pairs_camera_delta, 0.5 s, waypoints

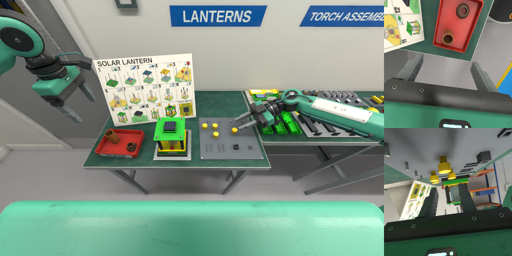R 213 -19 574, -85 43 31, 17 78 -61, 38. L -360 -67 430, 0 61 79, 1 79 -61, 90. Base. Head 0 52. Camera 514, 0 -62 -79

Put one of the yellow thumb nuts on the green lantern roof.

R: position x=-12 y=+5 z=+4 rotation rx=+5.4 ry=+25.3 rz=-19.8 | L: position x=+0 y=+0 z=+0 rotation rx=+0.0 ry=+0.0 rz=+0.0 | base forward=+0 left=+0 turn_left=+0.0
